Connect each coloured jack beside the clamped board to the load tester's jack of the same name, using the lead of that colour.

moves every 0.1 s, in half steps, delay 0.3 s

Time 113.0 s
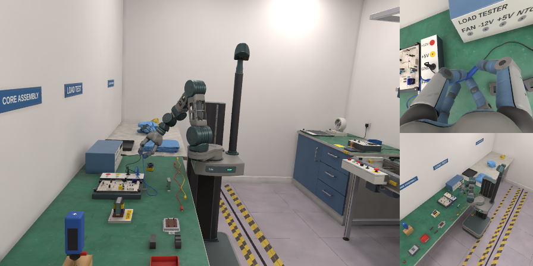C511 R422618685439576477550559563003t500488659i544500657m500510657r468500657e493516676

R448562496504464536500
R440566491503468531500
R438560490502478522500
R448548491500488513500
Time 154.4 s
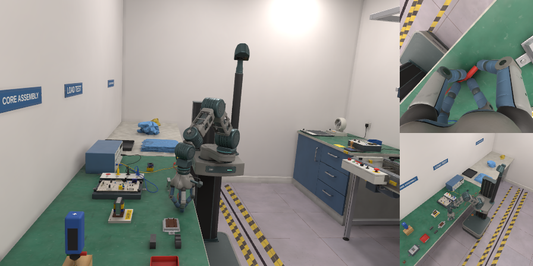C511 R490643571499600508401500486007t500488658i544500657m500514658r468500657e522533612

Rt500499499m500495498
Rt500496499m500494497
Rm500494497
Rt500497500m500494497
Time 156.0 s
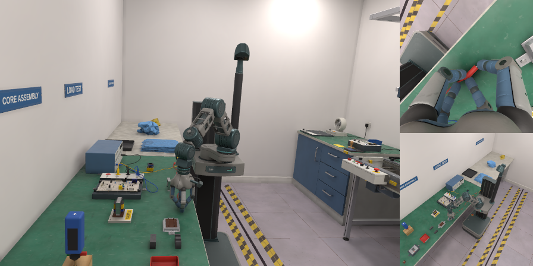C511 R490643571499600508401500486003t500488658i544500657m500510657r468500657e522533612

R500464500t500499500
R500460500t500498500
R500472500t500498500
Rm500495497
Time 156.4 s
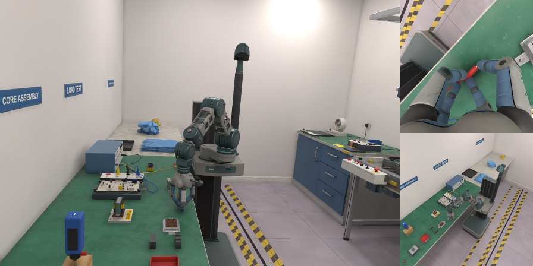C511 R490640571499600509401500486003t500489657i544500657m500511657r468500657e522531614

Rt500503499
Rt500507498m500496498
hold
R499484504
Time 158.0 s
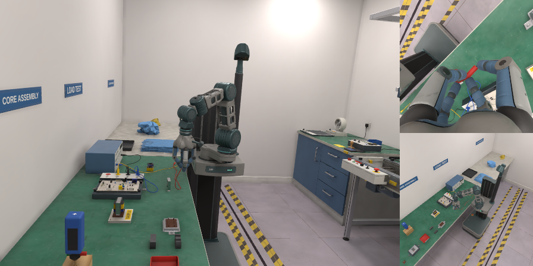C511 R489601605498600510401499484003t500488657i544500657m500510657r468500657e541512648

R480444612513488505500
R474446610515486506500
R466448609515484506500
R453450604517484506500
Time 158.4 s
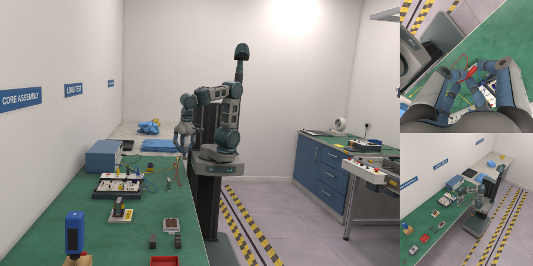C511 R486588629494599513403497478003t500488657i544500657m500510657r468500657e550511657

R438452599518482509500
R420460584520480509500
R402466569522478510500
R388476550522476510500
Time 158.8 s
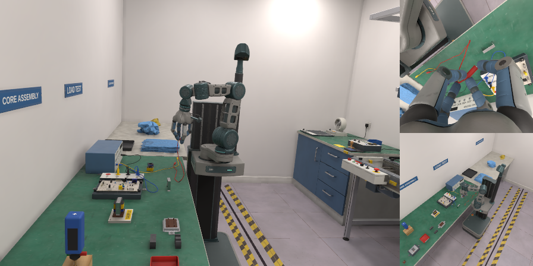C511 R478577651487597521406495466003t500488657i544500657m500510657r468500657e549512656

R378486530522476510500
R374498513519476511500
R370510499519476513500
R372520489519476513500
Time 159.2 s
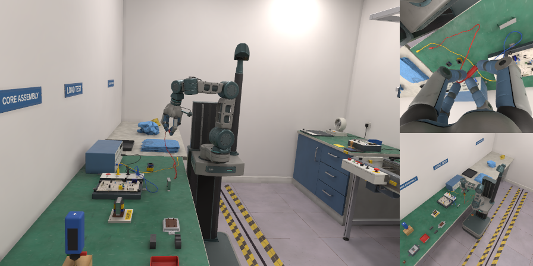C511 R458571664477593530413494451003t500488657i544500657m500510657r468500657e536511650

R375526480517476511500e419516472
R377534474516478510500
R381542471513480511500
R380548467511484510500
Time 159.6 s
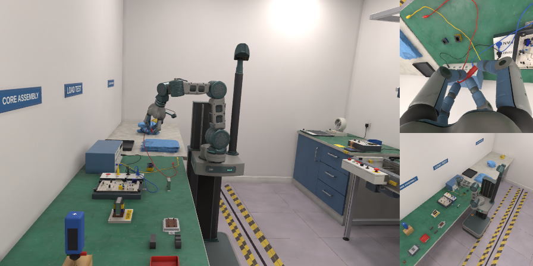C511 R432573664465586537423496437003t500488657i544500657m500510657r468500657e519513645

R383554464510486508500
R391560460508486507500
R397568460508488507500
R406580459506490507500
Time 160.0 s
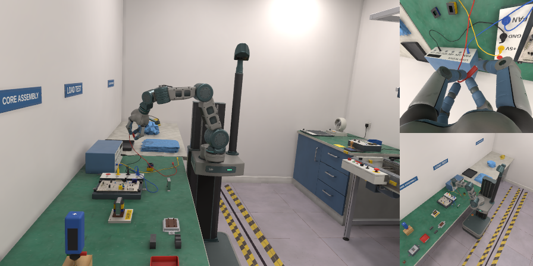C511 R407582658456581540431498428003t500488657i544500657m500510657r468500657e500519640

R420594458505492504500
R438604465503494503500e438562473
R461608473503494503500
R479598482
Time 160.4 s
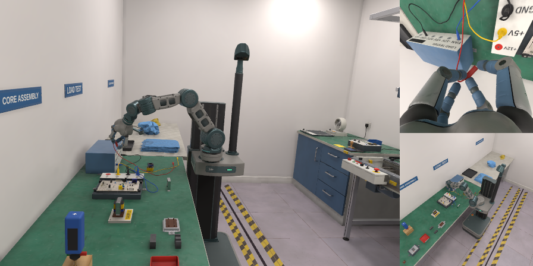C511 R387596650451577541436500423003t500488657i544500657m500510657r468500657e482529634

R491578490
R495550496
R498522499
hold
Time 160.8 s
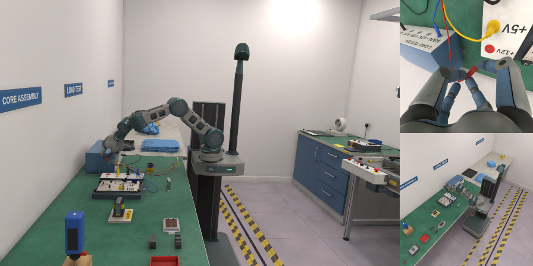C511 R380616645449576541438501421003t500488657i544500657m500510657r468500657e474539630

hold
hold
R500516500500498504500
R497530501502498507500
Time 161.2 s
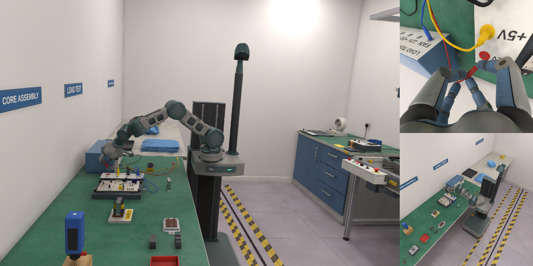C511 R379621645449575541439501421003t500488657i544500657m500510657r468500657e473540630

R499530502
R499520502
hold
hold
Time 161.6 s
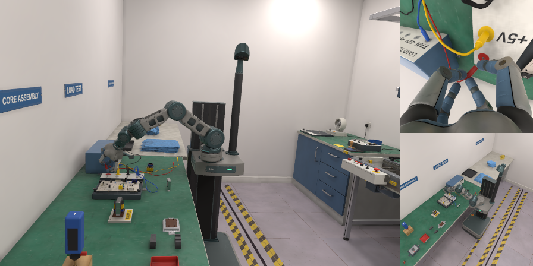C511 R379625645446574541439500420003t500488657i544500657m500510657r468500657e473542629

hold
R501498498501500503500
R503496499
hold
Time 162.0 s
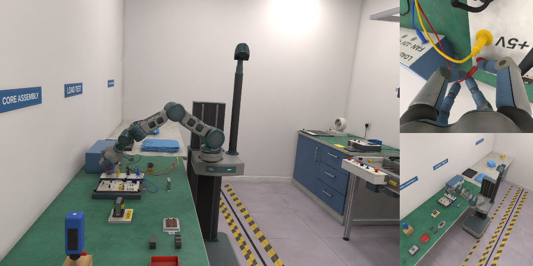C511 R379626645446574541439499421003t500488657i544500657m500510657r468500658e472542629

R502500501502500501500
R503504497
R507506494
R512500490
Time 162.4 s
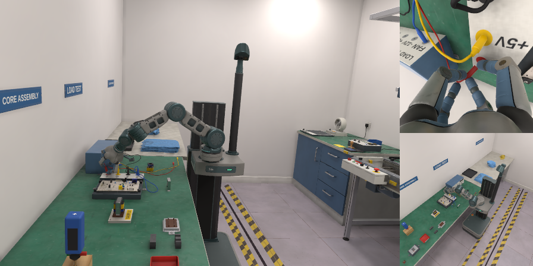C511 R379626645445573541439499421003t500488657i544500657m500510657r468500658e473542629

R517494489499500497500
R517494487496500494500
R515496488493500491500t500499501
R512498491490500488500t500498502
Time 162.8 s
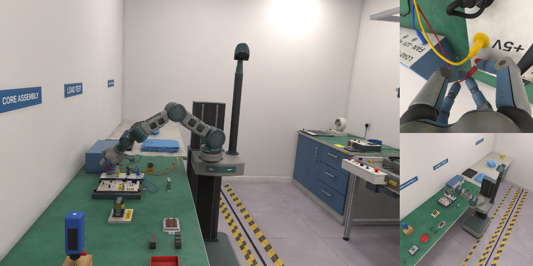C511 R381626644445572542439500420003t500488657i543500657m500510657r468500658e475542628

R508498495488500485500
R503498497487500483500t500501501
R498500499485500482500t500504499
R497500501487500483500t500506497
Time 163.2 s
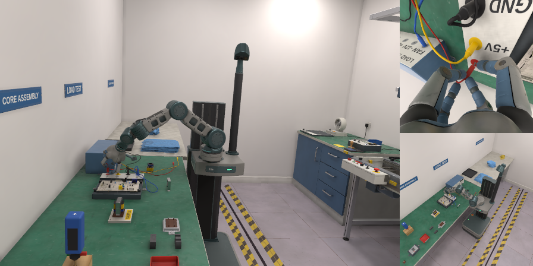C511 R384625642450578538439499421004t500485659i543500657m500508656r468500658e475539630

R499500502488500485500
R498500499493500491500t500502498
Rt500502498
hold
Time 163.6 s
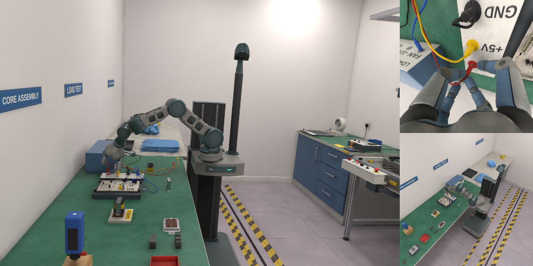C511 R384625641460587530439500421002t500486659i543500657m500508656r468500658e472537633

Rt500504497
Rt500506497
Rt500501500i495500500m500503502r505500500
hold
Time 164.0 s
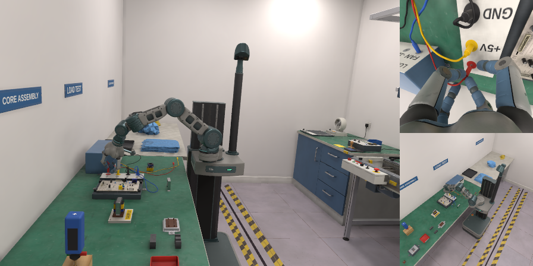C511 R384625641463588528439500421003t500486658i543500657m500508656r468500658e472537634

R502502501i495500500m500502501r505500500
Ri495500500r505500500
Ri495500500r505500500
Ri495500500r505500500
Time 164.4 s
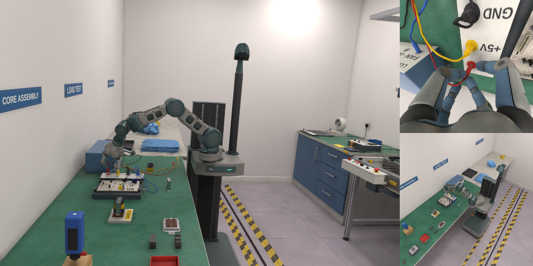C511 R384625641462588528439500421005t500486658i539500657m500510658r472500658e472537634

Ri495500500r505500500
Ri495500500r506500500
Ri495500500r506500500
Ri495500500r506500500
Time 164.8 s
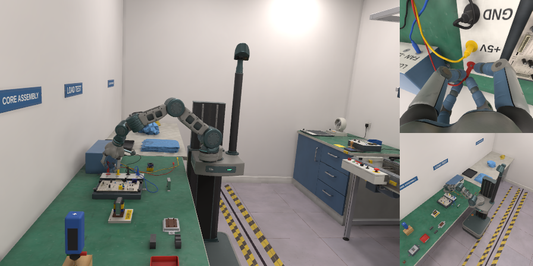C511 R385625641462588528439500421005t500487658i534500657m500511658r477500658e472537634

Ri495500500r506500500
Ri495500500r506500499
Ri495500500r502500499
Ri495500500
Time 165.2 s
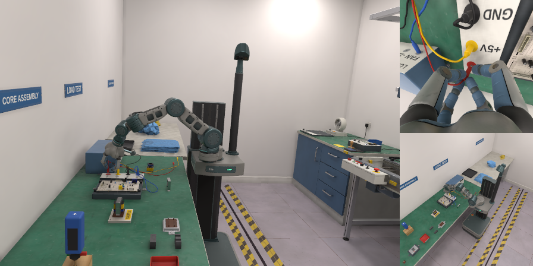C511 R385625641462588528439500421005t500487658i528500657m500511658r483500658e472537634

Ri495500500
Ri495500500
Ri495500500
Ri495500500
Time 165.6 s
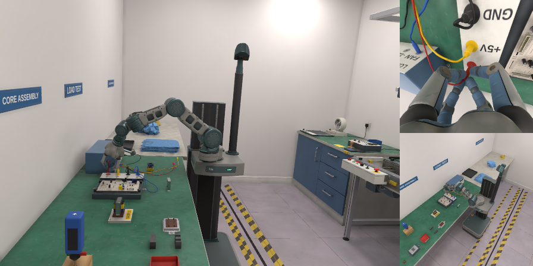C511 R385625641462588528439500421005t500487658i522500657m500511658r484500658e472537634

Ri495500500
Ri495500500
Ri495500500
Ri495500500
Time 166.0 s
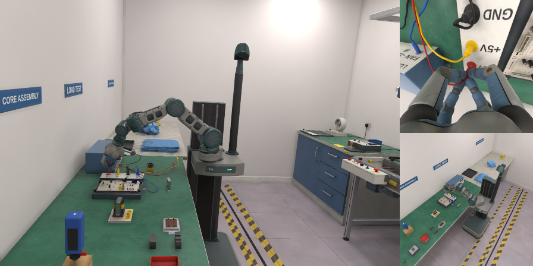C511 R385625641462588528439500421005t500487658i516500657m500511658r483500658e472537634

Rt500501499i499500499r502500499
Rt500505497i494500496m500493496r508500496
Rt500507497i492500495m500491496r510500495
Ri491500495m500491495r511500495
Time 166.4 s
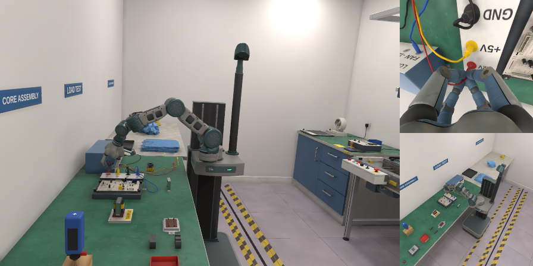C511 R385625641462588528439500421005t500487658i513500658m500511658r483500658e472537634

Rt500507497i490500495m500490495r511500495
R499500502i489500495r512500495
hold
hold
hold
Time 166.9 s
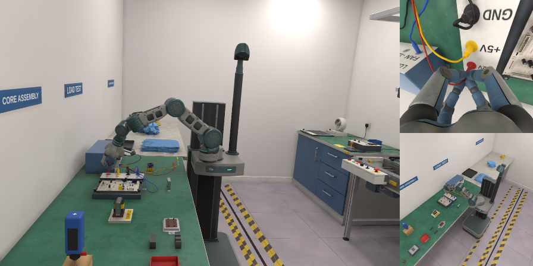C511 R385625641463588528439500421002t500488657i511500657m500509657r485500658e472537634

hold
hold
hold
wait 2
R500502500
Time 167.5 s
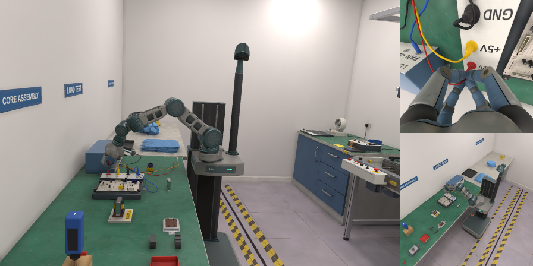C511 R385625641463588528439500421002t500488657i511500657m500509657r485500658e472537634

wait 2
Rt500508496i489500494m500488494r513500493
Rt500509496i487500493m500487493r515500492
Rt500510495i486500492m500485492r516500491
hold
Ri486500492
Rr516500491
Rt500513493i481500489m500481488r521500488
R499502497504500500500t500521486i469500478m500469477r533500477
R500502496509500499500t500522486i468500477m500468476r534500476
R500504496t500522485i469500476m500468475r535500475
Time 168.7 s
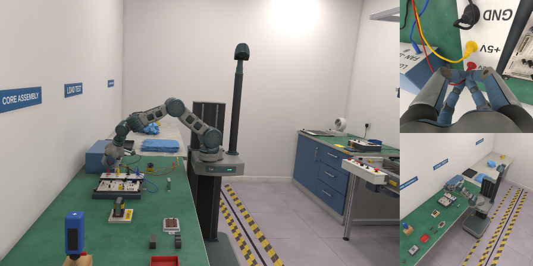C511 R385625641463588528439500421001t500488657i511500657m500509657r485500658e472537634

R500506500t500522485i468500475m500467474r535500474
R499510502t500523484i468500474m500466473r536500473
R499514502i467500473m500465472r537500472
R499518504
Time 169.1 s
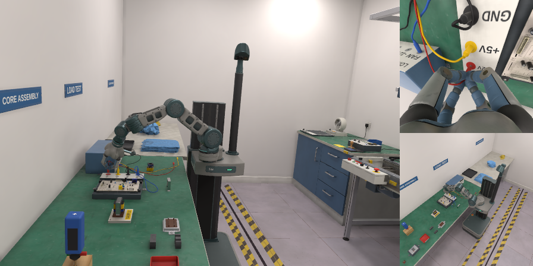C511 R385625640463587531439503421000t500490656i509500656m500508657r486500658e471538632

R497518503t500524483i465500471m500463469r538500470
R497522508t500525483i467500473r539500469
R497528508t500525482i466500472m500462467r540500468
R497536508t500526482i466500471m500461466r541500467
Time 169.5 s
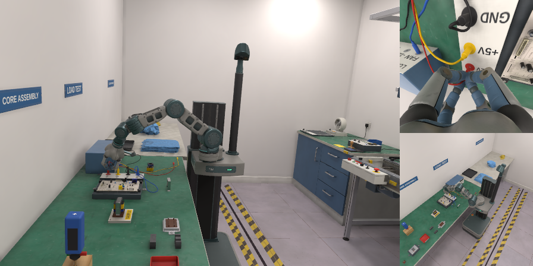C511 R386627640463587531439503421000t500490656i507500654m500508657r486500657e471539632

R499540508t500526481i465500470m500460465r541500466
R499544508i464500469m500459463r542500464
R497540508t500527480r544500462
Ri464500469m500459462r545500461
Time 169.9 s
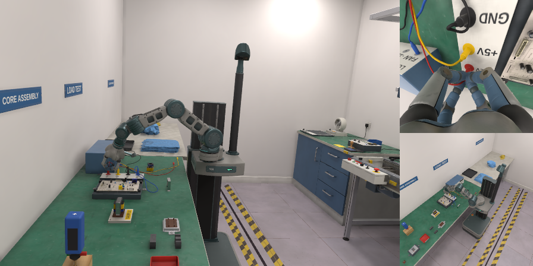C511 R385627640462587531439502421000t500491656i507500654m500509657r486500657e471539632

R497540508
hold
Rt500528479i464500468m500458461
hold
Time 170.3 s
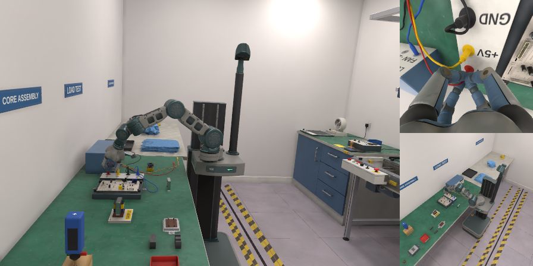C511 R386628640461587531439501421000t500491655i506500653m500508657r485500658e471539632

hold
R500526504i463500469
R502514501
R502506501
R500500500i463500468
R500498500
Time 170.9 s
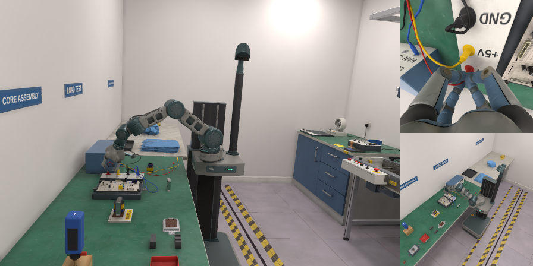C511 R385628640462587531439502421000t500490655i507500653m500509657r486500658e471539632

R501498498
hold
R501498498
hold
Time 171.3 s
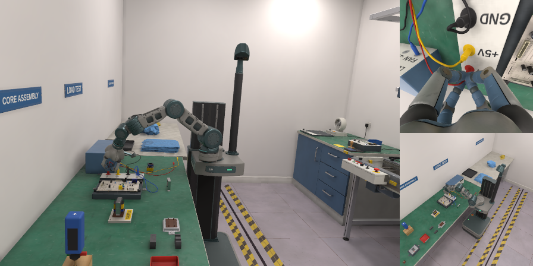C511 R385628640463588531439503421000t500490656i507500653m500509657r486500658e471539632

hold
Rt500525482i466500472m500461466r540500466
Rt500512492i483500488m500479483r524500483
R500498500t500495500i505500501m500503497r502500497
Rt500489502i514500504m500512500r493500500
R502498501t500488503m500512502r493500500
Rr492500501
Rt500498500m500503501r497500500
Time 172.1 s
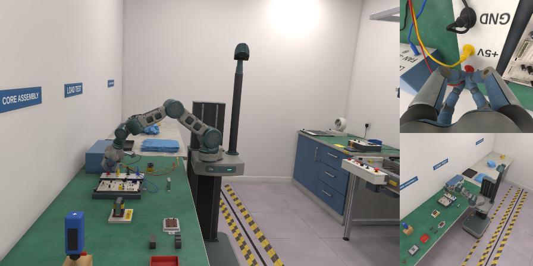C511 R385628640463587531439503421009t500485656i511500654m500513655r484500657e471539632

hold
Rr501500500
R500500500
R500494500
R503486499
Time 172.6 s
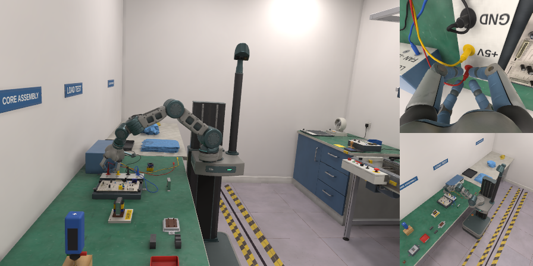C511 R386628640463587532439503421023t500479657i521500657m500521657r478500657e471539632

R506474496
R509462493
R509458493
R508464495e516494497
R506472496
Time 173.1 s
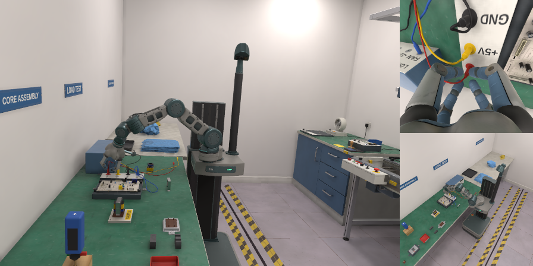C511 R386624640463587532439503421023t500478657i521500657m500521657r478500658e473536632

R506474496
R503478497
hold
hold
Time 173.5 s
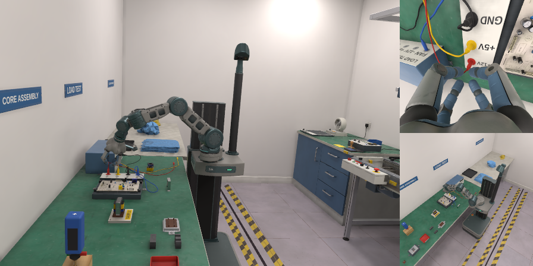C511 R388617638463587532439503421023t500478657i521500657m500521657r478500658e476535631

hold
R515488516497512501500
R533476538492528504500
R553472564485548505500
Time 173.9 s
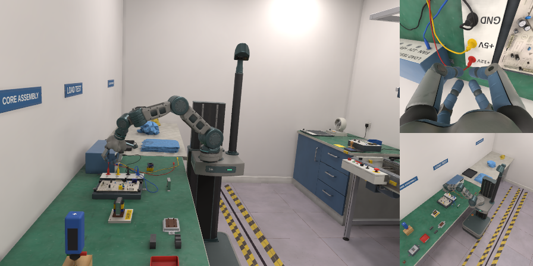C511 R388615638463587532439503421023t500478657i521500657m500521657r478500658e476534631

R567478584480566508500
R572484595478580509500
R574490595475590510500
R571496592476594513500
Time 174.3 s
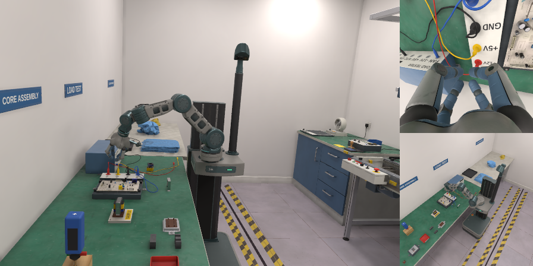C511 R396610647468589534421495438023t500478657i521500657m500521657r478500658e483529636

R566500588479596511500
R561502584481596512500
R556506580481596512500
R557508576481598512500
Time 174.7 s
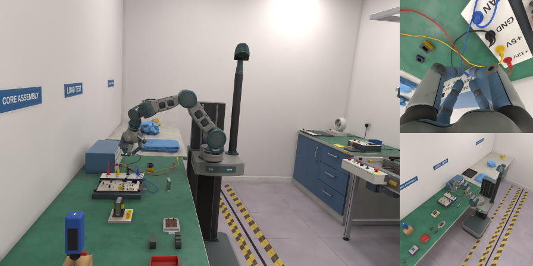C511 R412609667482592534402482499023t500478657i521500657m500521657r478500658e489525645

R555508576483598511500
R555512576485596512500e510502542
R553514575487596512500
R555514576488598510500
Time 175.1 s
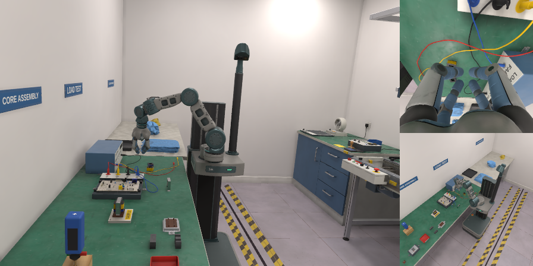C511 R424610683496596528427478565023t500478657i521500657m500521657r478500658e492523653

R555518576486598508500
R555520578488598509500
R560522580488598509500
R561526584488598509500e498492551
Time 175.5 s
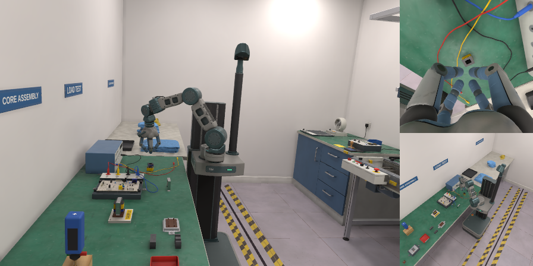C511 R436613699505598518488483598023t500478657i521500657m500521657r478500658e494523662

R564532587489598507500e487488553
R566538593490596505500e478486560
R570542594490594505500e474492571
R569546591490582503500e475500578
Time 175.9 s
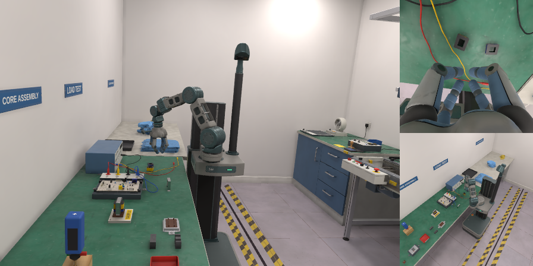C511 R448618715507600505556492583023t500478657i521500657m500521657r478500658e493521673

R560548580492566504500e482510577
R544542559495546502500
R529534536497530501500
R513518517500514500500
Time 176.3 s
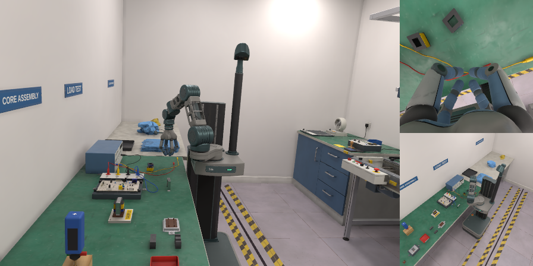C511 R462627734504600494594499534023t500478657i521500657m500521657r478500658e488521688

hold
hold
R500500500
hold
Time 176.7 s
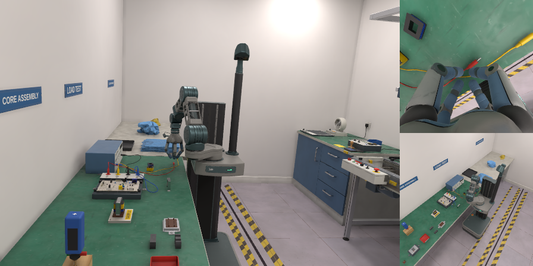C511 R467633741501600491599500515023t500478657i521500657m500521657r478500658e488523694

Ri508500499m500501500r491500500
hold
Ri509500499r491500500
Ri512500501r495500500
Ri513500501
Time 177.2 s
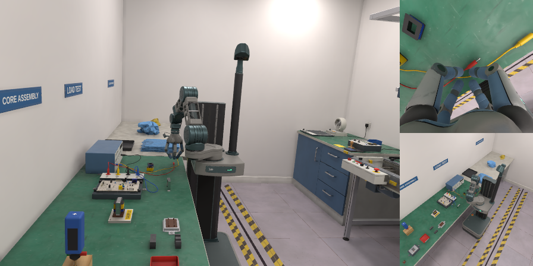C511 R467633741501600491599500516024t500478657i524500657m500521657r475500658e488523694

Ri512500501
hold
hold
hold
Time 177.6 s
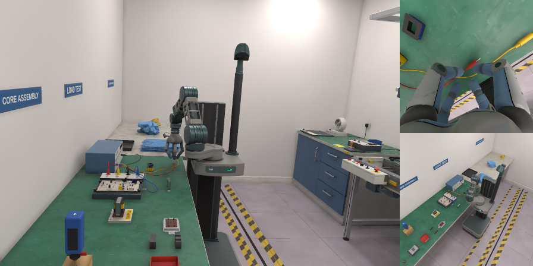C511 R467633741501600491599500516024t500478657i538500657m500522657r468500658e488523694

hold
R503518499500502500500
R503536497
R505542498500504500500
